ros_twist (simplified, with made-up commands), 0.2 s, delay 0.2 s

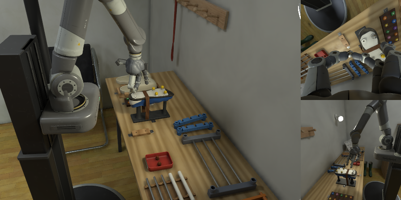R 338 258 256, 1 0 -100, 37 93 0, 9, tips 0 -19 159, 30 94 176, 0 13 161, -30 95 176. Base. Camera 305 -910 937, 8 84 -54, 100 -8 2

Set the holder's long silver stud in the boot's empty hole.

twist: {linear: {x: 0.003, y: 0.043, z: 0.005}, angular: {x: 0.01, y: -0.02, z: 1.60}}
gripper: {position: 0.000}
thumb: {thumb_x: 0.000, thumb_y: 0.000, thumb_z: 0.000}
index: {index_x: 0.000, index_y: 0.000, index_z: 0.000}
middle: {middle_x: 0.000, middle_y: 0.000, middle_z: 0.000}
ring: {ring_x: 0.000, ring_y: 0.000, ring_z: 0.000}
cmd_vel: {linear: {x: 0.000, y: 0.000}, angular: {z: 0.00}}
